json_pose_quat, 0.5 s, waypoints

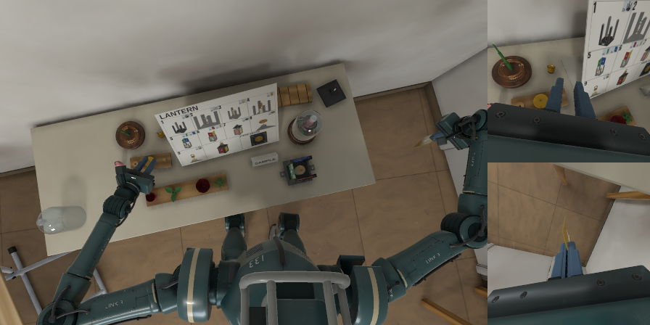R 508 -560 970, 0 -1 -100, 74 67 -1, 1. L 389 436 946, 75 -20 -64, -24 -97 2, 19. Base. Camera 288 101 1922, 11 0 -99, 4 -100 0
{"right": {"position": [0.508, -0.560, 0.970], "rotation": [0.001, 0.407, 0.913, -0.003], "gripper": 0.001}, "left": {"position": [0.389, 0.436, 0.946], "rotation": [0.060, 0.898, -0.107, 0.423], "gripper": 0.019}, "base": [0.000, 0.000, 0.000]}

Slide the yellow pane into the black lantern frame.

{"right": {"position": [0.508, -0.559, 0.909], "gripper": 0.000}, "left": {"position": [0.389, 0.437, 0.886]}}
